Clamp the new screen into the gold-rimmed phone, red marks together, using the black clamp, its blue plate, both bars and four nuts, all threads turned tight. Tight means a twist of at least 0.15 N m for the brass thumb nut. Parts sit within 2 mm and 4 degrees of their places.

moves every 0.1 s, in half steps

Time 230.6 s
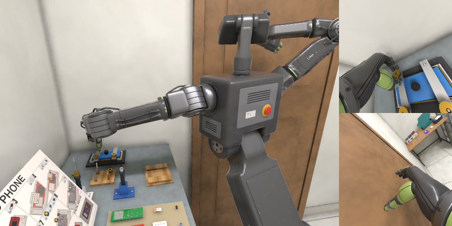C518 R628500530510515598597519487096t515488623i521606624m504606625r487607622l472604602e668490465 L399631499499600500531500405028t516474624i524431625m507431624r491460558l478460553e439563411

L502496501500434500500r500501503l500501503
L502498501500434500500t500499500i500501500m500501500r499499505l500500505e503520504
L502498501500426500500m500501500
L500498500499414502500t500495500i500504500m500503500
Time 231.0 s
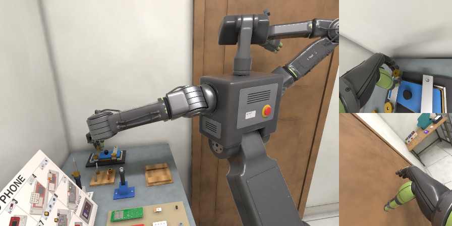C518 R628500531510515598597519487096t515488623i521606624m504606625r487607622l472604602e668491465 L399631499500600499577500436028t515475624i524431625m507431625r490460565l478461559e440565412

L499496502501422503500i500504500m500499500r500500501
L501498503499442502500t500496500i500505500m500499500
L500498500500482500500t499495500i500499500
L501498498500522500500t500498500i500501500m500501500l501500500
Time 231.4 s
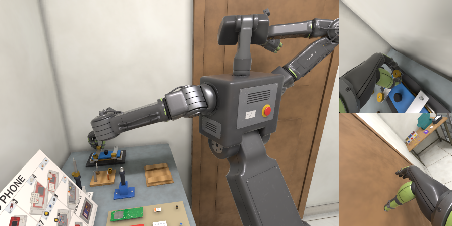C518 R628500531510515598597519487096t515488623i521606624m504606625r487607622l472604602e668491465 L399630499499600500596501471022t515470625i524434626m507431625r490460566l478461559e440569418

L502498496498558499500t500494498i499503499m500504499r500500499l501500499
L501498498498580499500t501490497i499506499m500506499r500500497l501500497
L501498498500580500500t500489496i499507498m499505498
L500498500500574500500t500488496i499508498m499505498r500500497l501500497e500482482
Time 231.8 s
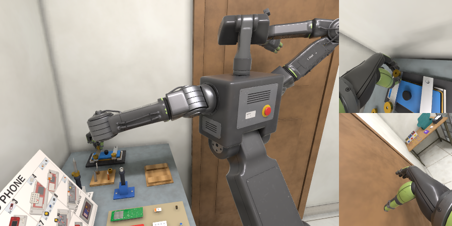C518 R628500530510515598597519487096t515488623i521606624m504606625r487607622l472604602e668491465 L399631499499600499575500433019t516468624i524434626m507433625r490460564l479461557e440565411

L500498500501568498500t500487496i499509498m500506498r500500497
L500496500503566499500t500486495i499509497m500507498l500500498
L499496502502564501500r500500497l500500498
L499496502500564500500t500484495m500508498l500500498
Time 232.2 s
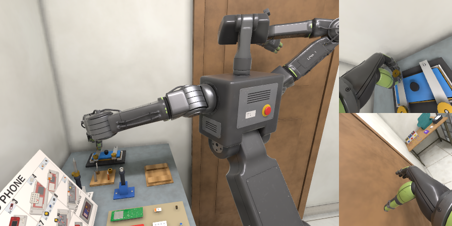C518 R628500531510515598597519487096t515488623i521606624m504606625r487607622l472604602e668491465 L399631499499600499528500404017t516468624i524436625m506434624r490460560l479460554e440565412

L499496502500570500500r500499497l500499498
L501496503502576501500
L501496503503568499500
L502496505501556498500t499483494r500499499l500499499
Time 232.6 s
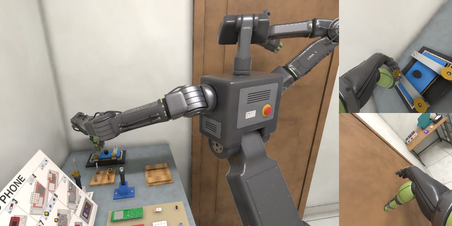C518 R628500530510515598597519487096t515488623i521606624m504606625r487607622l472604602e668491465 L398631498499600501477500403017t516468624i524437625m506434625r490459558l479460552e440569423

L503496504500536500500
hold
Li498507498r499499499l500499499
hold
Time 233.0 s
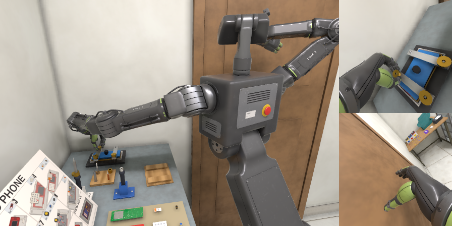C518 R628500531510515598597519487096t515488623i521606624m504606625r487607622l472604602e668491465 L398631498500600501462501407017t516468624i524437625m506435625r490458557l478458551e441570429

Lt499485495i499506499m500506498
L502496505499486502500t499493498i500503499m500503499
L503496504499466502500t500501500i501500500m500499500r501500501l500501501
L501496503499446502500t500502500i500497500m500497500e494484433
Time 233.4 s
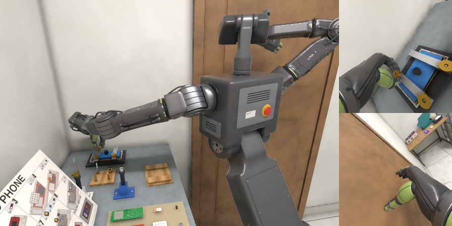C518 R628500531510515598597519487096t515488623i521606624m504606625r487607622l472604602e668491465 L398631499499600500473500404020t516470624i524437625m506434625r490458556l478458551e441570424

L502496501499432502500t501503500i500495500m500495500
L503496499500428500500t501502500i500496500m500497500
L504496500502430501500i500498500m500499500
L504498500502434501500t500503500r499501502l501500501
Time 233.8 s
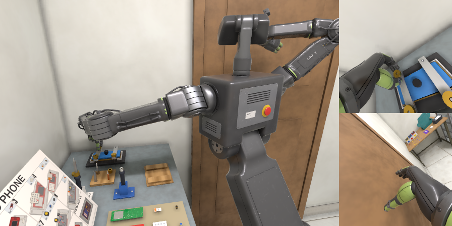C518 R628499530510515598597519487096t515488623i521606624m504606625r487607622l472604602e668491465 L398630499498600500524500403027t516473624i524432625m506430625r491458557l478459552e440565412

L504498502500436500500t499503500i499499500r499500504l500500503
L501498503500434500500t499503500i500498500m500499500r500501503l501502505e504510497
L501498503500432500500t499500500i500500501m500501500r500501507l501502507
L500498500500424500500t500496499i500501500r500501505l501501504
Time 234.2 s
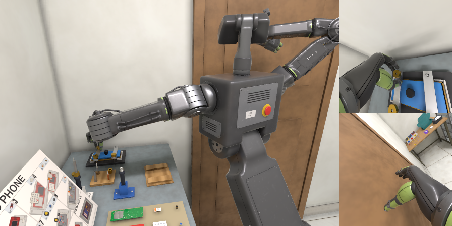C518 R628499530510515598597519487096t515488623i521606624m504606625r487607622l472604602e668490465 L399630499499600499566500425030t516476624i524431625m506430625r490459562l479461557e440565411

L497494501502414501500t499499500i500501500m500500501r500500504l500500502
L499496502501422503500t500496500i500505500m500504500
L502496501501440503500m500505500
L502498501500476500500t500496500i500505500m500505500
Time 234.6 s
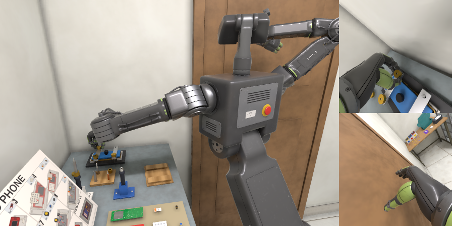C518 R628500531510515598597519487096t515488623i521606624m504606625r487607622l472604602e668490465 L399630499498600500595501470023t515472624i524434626m506434625r490459566l478461559e441569417

L500498500498518499500t500497500i499500500m500505500
L501498498498554499500t500499500i499502500m500501500
L504500497498578499500t500492497i499505498m500503498r500500498l501500499
L503500499500582500500t501485495i499509497m500506497r500500497l501500497
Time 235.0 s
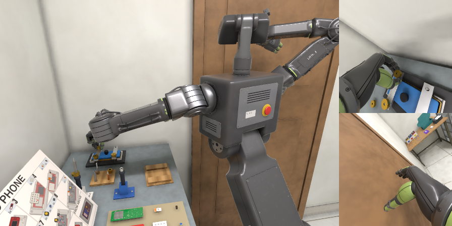C518 R628500531510515598597519487096t515488623i521606624m504606625r487607622l472604602e668490465 L399630499499600499581500441020t516470624i524435626m506436625r490459566l479461559e440567413

L503500499501576498500t501484495i499511497m500508497r500500497
L502498501501570498500r500500497l501500497
L502498501500568500500r500500497
L502498501500568500500m500507497r500500497l500500498
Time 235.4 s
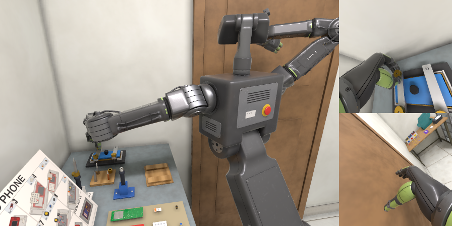C518 R628500531510515598597519487096t515488623i521606624m504606625r487607622l472604602e668490465 L398630499499600499539500408017t516469624i524436626m506437625r490460562l479461555e440566411

L502498501500568500500i498510497r500500497l500500498
L502498501500572500500
L504498502500574500500t500485495r500499497l500499498
L504496502502568501500
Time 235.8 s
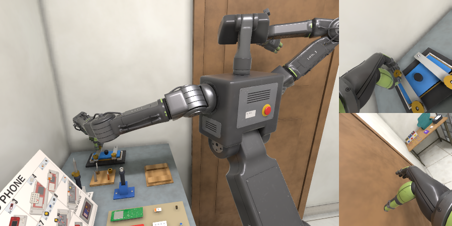C518 R628500531510515598597519487096t515488623i521606624m504606625r487607622l472604602e668490465 L398630499499600500488500401017t516469624i524436626m506437625r491459558l479460553e441570420

L504496502502554501500t500487496i499508497m500506498
L504496502500518500500t501494499i500503499m500502499r500500501e499494522
L504496500499478502500t501500500i500499500m500499500r500501501l500501501
L503496499499448502500t501502500i500496501m500497500
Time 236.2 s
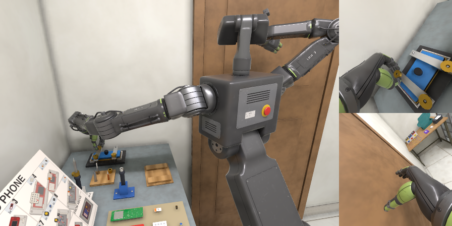C518 R628500531510515598597519487096t515488623i521606624m504606625r487607622l472604602e668491465 L398630499499600501474500403020t515471624i524436625m506436625r491459558l479460552e440570424

L504498497500432500500t501503500i500494500m500495500
L503498499500426500500t501505500i500494500m500495500r500500502l500500502
L503498499500430500500t500504500i500497500l501501503
L502498501500434500500r499499504l500500504
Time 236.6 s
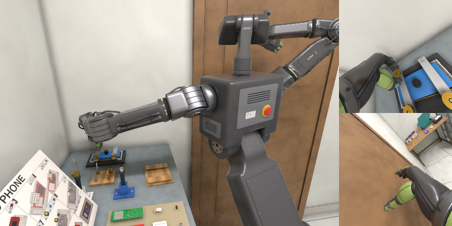C518 R628499530510515598597520487096t515488623i521606624m504606625r487607622l472604602e668491465 L398630499499600500525500403030t515476624i524430626m506430625r491460560l479461555e440566412

L504498502500436500500r500500504l500500503
L504498502502434501500r500500504l500500503e503510495
L502498501502430501500t500498500i500502499m500502500r500500504l501500503
L500498500500422500500t500496500i499503500r500500502l500500501
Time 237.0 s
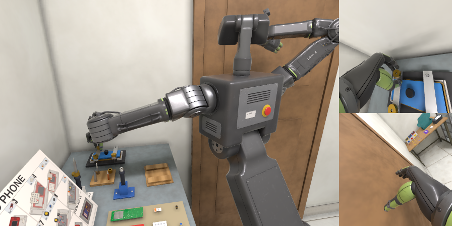C518 R628500531510515598597519487096t515488623i521606624m504606625r487607622l472604602e668491465 L399630499499600500567500426030t515476624i524430625m506430625r490460565l479461559e440567410

L499496502500414500500t500499500i500502500l500500501
L501496503501424503500t500497500i500504500m500504500
L501496503501444503500t500497500i500505500
L500498500500482500500i500505500m500504500
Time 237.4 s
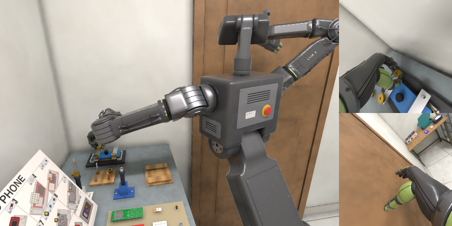C518 R628500531510515598597519487096t515488623i521606624m504606625r487607622l472604602e668491465 L399630499498600500596502471023t516472624i524434626m506434625r490460566l479461560e441571417

L500498500498522499500t499497500i500499500m500499500
L501498498498556499500t499497500
L503500499498580499500t500496499i499505499m500502499l500500499
L501498498500582500500t501490497i499509498m500507498r500500497l501500498
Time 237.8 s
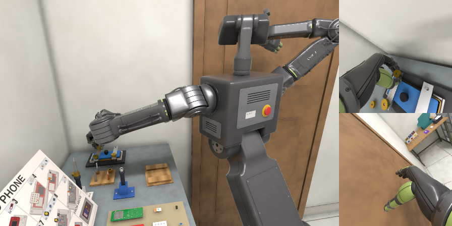C518 R628500531510515598597519487096t515488623i521606624m504606625r487607622l472604602e668491465 L399630499499600499580500440021t515470624i524434626m506434625r490460566l478461560e441569412

L501498498500574500500t501484495i498512497m500510497l501500497
L500498500500570500500r500500497
L502496501501568498500t500485495i498511497r500500497l501500497
L502496501501566498500
